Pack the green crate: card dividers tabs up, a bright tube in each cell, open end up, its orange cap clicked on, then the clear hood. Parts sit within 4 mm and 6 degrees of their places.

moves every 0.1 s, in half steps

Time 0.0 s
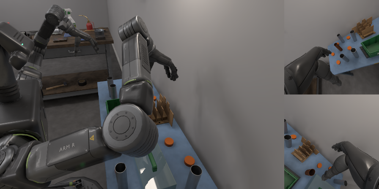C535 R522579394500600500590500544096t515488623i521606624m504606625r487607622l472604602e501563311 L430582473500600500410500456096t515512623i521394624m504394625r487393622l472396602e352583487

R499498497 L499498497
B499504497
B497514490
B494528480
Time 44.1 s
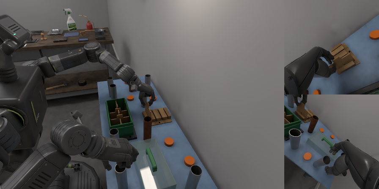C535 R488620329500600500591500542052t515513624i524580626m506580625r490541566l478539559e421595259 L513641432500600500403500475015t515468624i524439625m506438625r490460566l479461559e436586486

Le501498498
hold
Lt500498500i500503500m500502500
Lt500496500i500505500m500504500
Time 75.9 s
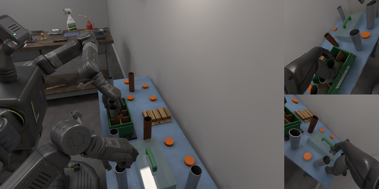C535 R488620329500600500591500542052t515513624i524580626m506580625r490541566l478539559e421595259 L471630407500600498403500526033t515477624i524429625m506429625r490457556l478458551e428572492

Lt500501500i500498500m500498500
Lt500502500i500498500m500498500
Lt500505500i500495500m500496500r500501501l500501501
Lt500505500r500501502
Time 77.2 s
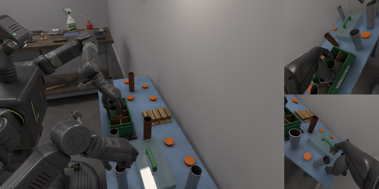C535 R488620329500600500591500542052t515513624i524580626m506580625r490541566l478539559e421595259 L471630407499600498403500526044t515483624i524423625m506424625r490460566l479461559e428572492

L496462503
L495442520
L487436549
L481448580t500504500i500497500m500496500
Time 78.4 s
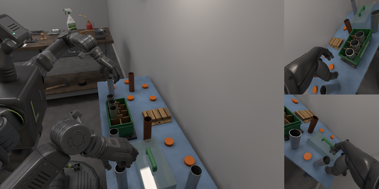C535 R488619329500600500591500542052t515513624i524580626m506580625r490541566l478539559e421594259 L461614456500600498403501526051t515486624i524421625m506420625r490460566l479461559e388578521

L476492608
L477496607
L478506605503500499500
L480518586
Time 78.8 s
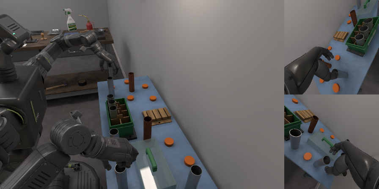C535 R488620329500600500591500542052t515513624i524580626m506580625r490541566l478539559e421594259 L457615477501600500403501526051t515486624i524421625m506420625r490460566l479461559e372585525

L487534558
L493534528
L497520510
hold
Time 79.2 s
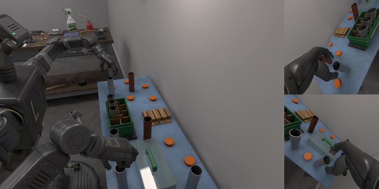C535 R488620329500600500591500542052t515513624i524580626m506580625r490541566l478539559e421594259 L456620482500600500403500526051t515486624i524421625m506420625r490460566l479461559e365589526

hold
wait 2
L500498500
L503498499
hold
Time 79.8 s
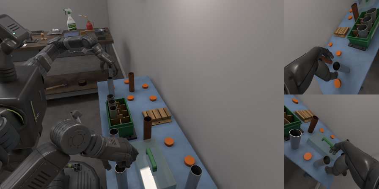C535 R488620329500600500591500542052t515513624i524580626m506580625r490541566l478539559e421594259 L456620482500600500403500526051t515486624i524421625m506420625r490460566l479461559e366589526

hold
hold
L500514500
L500528500
L499538502
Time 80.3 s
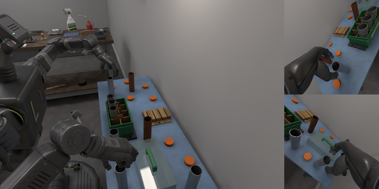C535 R488620329500600500591500542052t515513624i524580626m506580625r490541566l478539559e421594259 L456622482501600500403500526051t515486624i524421625m506420625r490460566l479461559e365590526

L499536502t500496500i500502500m500502500
L500534500t500491500i500508500m500508500
L500530500t500487500i500512500m500511500
L500518500t500497500i500504500m500505500
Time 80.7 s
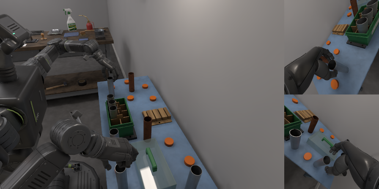C535 R488620329500600500591500542052t515513624i524580626m506580625r490541566l478539559e421594259 L456629482500600500403500526040t515481624i524426625m506425625r490460566l479461559e364592526

Lt501495500i500501500r500500499l500500499
L498500499t502488498i499504499m500503499r500500497l500499498
Lt502481495i499508498m500507497l501500497
Li499509498r500500497l501499497
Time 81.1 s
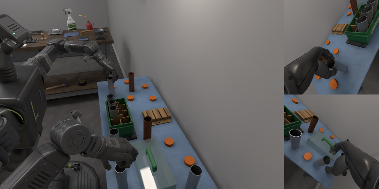C535 R488620329500600500591500542052t515513624i524580626m506580625r490541566l478539559e421594259 L456631482500600500403500526031t515475624i524428625m506429625r490460564l479461557e364592526

Lt501485496i499511498m500508498r500500497
Lt501489497i499509498m500506499r500500497l501499498
L500484500r500500497l500500498
L500460500i499508499m500505499l500500498
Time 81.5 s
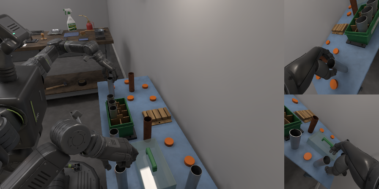C535 R488620329500600500591500542052t515513624i524580626m506580625r490541566l478539559e421594259 L456630482500600500403500526031t515476624i524429625m506430625r490460560l479460554e364592526

Re500502500 L501428498500500500500t501486497r500499497l500500498e512476499
L501400494t501484496i498509498m500506498l500499498
L503388481t502482496i498511498m500507498
L507390463t502481495i498511497m500508497r499499498l500499499
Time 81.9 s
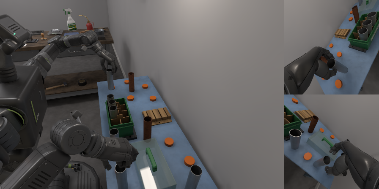C535 R488620329500600500591500542052t515513624i524580626m506580625r490541566l478539559e421595259 L456613481500600500403500526031t514475624i524429625m506430625r490459557l478459552e368586526

L512402444l500499499
L517416424r500499499e564440483
L520436410
L521452399
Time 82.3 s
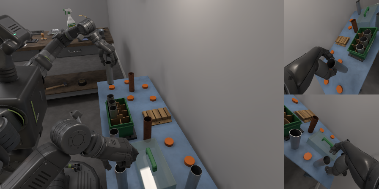C535 R488620329500600500591500542052t515513624i524580626m506580625r490541566l478539559e421595259 L459597467500600500403500526030t514475624i524429625m506431624r490458556l478458551e381575522

L522462393498500499500
L522468393
L523470393499500497500e571442450
L523470393e568440442
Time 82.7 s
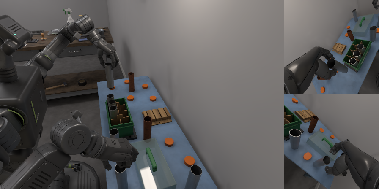C535 R488620329500600500591500542052t515513624i524580626m506580625r490541566l478539559e421595259 L463591448500600500403500526030t514475624i524429625m506431624r490458556l478458551e396565514

L522470391e568442435
L522470393e567450431
L522470393499500497500e561452425
L522470393e558454419
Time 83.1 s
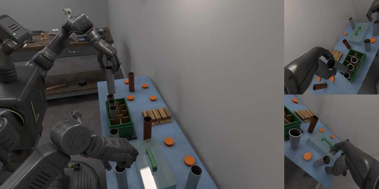C535 R488620329500600500591500542052t515513624i524580626m506580625r490541566l478539559e421594259 L469585423501600500403501526030t514475624i524429625m506431624r490458556l478458551e409553499

L522480393e555462416
L522492393e551468414
L518524404498500499500e548486425
L515556425e543502445
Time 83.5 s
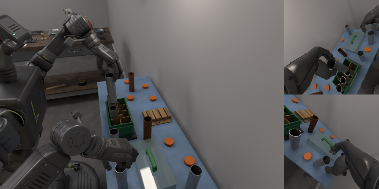C535 R488620329500600500591500542052t515513624i524580626m506580625r490541566l478539559e421595259 L473584402502600500403502526030t514475624i524429625m506431624r490458556l478458551e420547482

L509576451e536516468
L503572479e524518487
L498550495
L496522500
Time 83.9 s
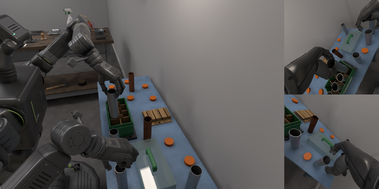C535 R488620329500600500591500542052t515513624i524580626m506580625r490541566l478539559e421594259 L475597395502600499403502526030t514475624i524429625m506431624r490458556l478458551e425550478

L496504500
L497498501
hold
hold
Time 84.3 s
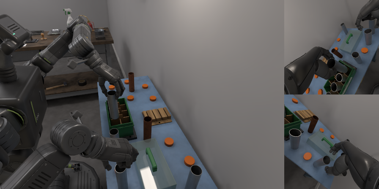C535 R488620329500600500591500542052t515513624i524580626m506580625r490541566l478539559e421594259 L475599395502600499403502526030t514475624i524429625m506431624r490458556l478458551e425551478

hold
L496496503
L496496505
hold
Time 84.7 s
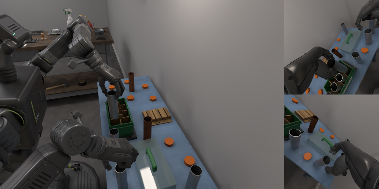C535 R488620329500600500591500542052t515513624i524580626m506580625r490541566l478539559e421594259 L475599395502600499403502526030t514475624i524429625m506431624r490458556l478458551e425551478

hold
hold
L496512503497500501500
L497530505495500502500
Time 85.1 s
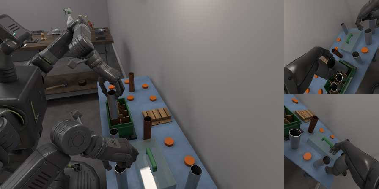C535 R488620329500600500591500542052t515513624i524580626m506580625r490541566l478539559e421594259 L475600395502600499403502526030t514475624i524429625m506431624r490458556l478458551e425551479

L497556505
L498572504
L497582501e521534502
L497584501e521532499
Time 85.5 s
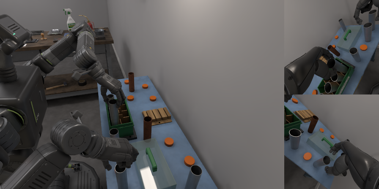C535 R488620329500600500591500542052t515513624i524580626m506580625r490541566l478539559e421594259 L475614396501600497403502526030t514475624i524429625m506431624r490458556l478458551e429557481

L497576501e520530496
L497564501e517526497
L496548503
L497534501t502486497i499508498m500505499
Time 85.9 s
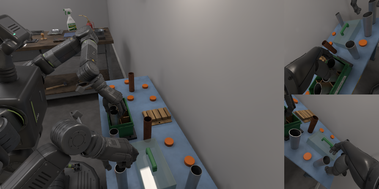C535 R488620329500600500591500542052t515513624i524580626m506580625r490541566l478539559e421594259 L475626396501600497403502526030t514475624i524429625m506431624r490458556l478458551e432563480

L497518501t501495499i500503499m500502499
L497504501t500501500i500499500m500499500
Lt500501500i500499500m500499500
Lt500501500i500498500m500498500
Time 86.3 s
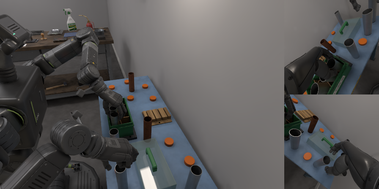C535 R488620329500600500591500542052t515513624i524580626m506580625r490541566l478539559e421594259 L474630396501600497403502526033t514477624i524428625m506429625r490458556l478458551e433564480

Lt500502500i500498500m500498500
Lt500505500i500496500m500495500r500501501l500501501
Lt501505500r500503503
Lr500501506l501502505
Lr500500505l500501503
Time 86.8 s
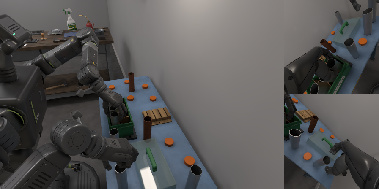C535 R488620329500600500591500542052t515513624i524580626m506580625r490541566l478539559e421594259 L474630396501600497403502526044t515482624i524424625m506424625r490460559l478460553e433564480

Lr500501504l501501506
Lr500500502
Lr500500502
Lr500500502
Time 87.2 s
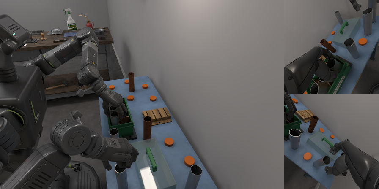C535 R488620329500600500591500542052t515513624i524580626m506580625r490541566l478539559e421594259 L474630396501600497403502526044t515483624i524423625m506424625r490460564l479461559e433564480

Ll500500501
Lr500500502
L497482501
L499456502
L505430518
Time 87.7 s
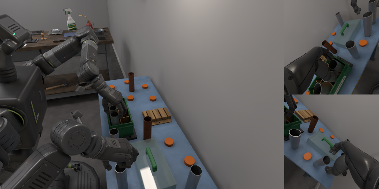C535 R488620329500600500591500542052t515513624i524580626m506580625r490541566l478539559e421594259 L475625396501600497403502526044t515483624i524423625m506424625r490460566l479461560e432563480

L511418546500502500500e459468538
L519428574500504500500t500506500i500494500m500494500
L528456598500506500500m500493500
L532488612500506500500t500505500
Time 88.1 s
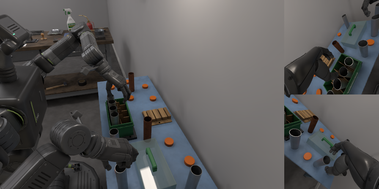C535 R488620329500600500591500542052t515513624i524580626m506580625r490541566l478539559e421594259 L479613411501600497404502529055t515488624i524418625m506418625r490460566l479461560e424560491

L537506616500504500500
L536514613502504501500e458538562
L534516612503504499500e458534553
L533516614503506499500e458534549
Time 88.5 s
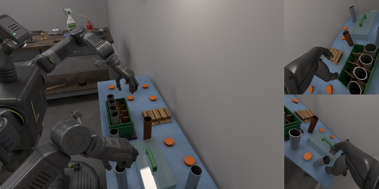C535 R488620329500600500591500542052t515513624i524580626m506580625r490541566l478539559e421594259 L486616431501600497405501531057t515489624i524418625m506417625r490460566l479461560e415568504

L535516615e464538542
L535516615500506500500e466536537
L535516615500506500500e472534531
L533514614e478528523
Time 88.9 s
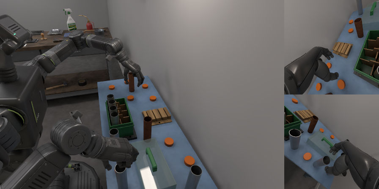C535 R488620329500600500591500542052t515513624i524580626m506580625r490541566l478539559e421595259 L495620457500600498406501535057t515489624i524418625m506417625r490460566l479461560e409575511

L533516614503504499500
L534516612503506499500
L534516612503506499500
L534518612503504499500
